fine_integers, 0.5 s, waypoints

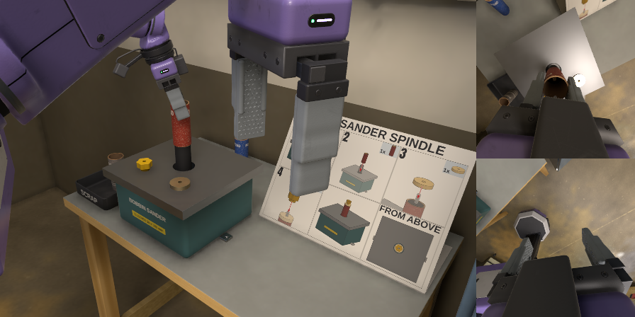R 404 -425 476, 0 0 -100, 0 -100 0, 94. L 484 165 295, 29 -5 -96, -19 -98 0, 41. Base. Camera 254 -694 624, 35 82 -46, 92 -39 1
40447,-42502,47635,-31410,3,-5,9400,48353,16490,29461,30657,-2970,4644,4138,0,0,0

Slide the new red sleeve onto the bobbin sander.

40486,-42491,47622,-31413,3,-1,9400,48276,16493,21947,30615,-2960,4628,3810,3,-4,2
